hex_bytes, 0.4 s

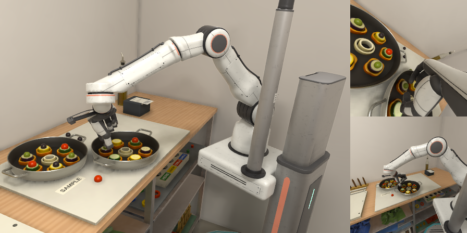R -226 530 1041, 27 95 16, -49 -1 87, 18, tips 24 39 155, 24 95 156, 9 62 105, -14 58 91, -31 56 85. Base. Camera 599, 3 35 93, 100 -8 0

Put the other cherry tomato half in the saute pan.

9425437226BB717495DEA8008008008008008008008008008017F2816800800800800800800
